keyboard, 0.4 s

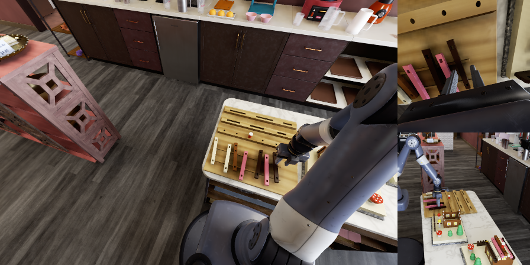R 385 680 304, 0 100 0, 97 0 -23, 32. Base. Camera 752, 0 82 57, 100 0 0

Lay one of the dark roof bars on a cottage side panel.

> a10 f13 s2 q1
